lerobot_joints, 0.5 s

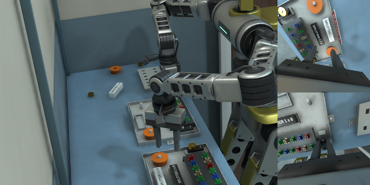R joints 81 56 -101 138 -107 82 84, 278 -175 57, 0 0 -100, 0 -100 0, 19. L joints 106 65 -113 118 -88 79 108, 382 276 112, 0 0 -100, 83 -55 0, 47. Torso joints 440. Base. Camera 579 1427 897, -10 -88 -46, -98 16 -10
{"right_j1.pos": 81.2, "right_j2.pos": 55.5, "right_j3.pos": -100.7, "right_j4.pos": 138.3, "right_j5.pos": -106.8, "right_j6.pos": 82.0, "right_j7.pos": 84.4, "right_grip.pos": 17, "left_j1.pos": 105.9, "left_j2.pos": 64.9, "left_j3.pos": -113.4, "left_j4.pos": 117.7, "left_j5.pos": -88.1, "left_j6.pos": 78.9, "left_j7.pos": 107.5, "left_grip.pos": 43, "t1.pos": 440.1, "forward.pos": 0.0, "left.pos": 0.0, "turn_left.pos": 0.0}

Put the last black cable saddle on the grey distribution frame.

{"right_j1.pos": 78.6, "right_j2.pos": 55.0, "right_j3.pos": -102.3, "right_j4.pos": 136.9, "right_j5.pos": -110.4, "right_j6.pos": 80.4, "right_j7.pos": 84.3, "right_grip.pos": 12, "left_j1.pos": 105.9, "left_j2.pos": 64.9, "left_j3.pos": -113.4, "left_j4.pos": 117.7, "left_j5.pos": -88.1, "left_j6.pos": 78.9, "left_j7.pos": 107.5, "left_grip.pos": 43, "t1.pos": 440.1, "forward.pos": -0.1, "left.pos": 0.0, "turn_left.pos": 0.0}
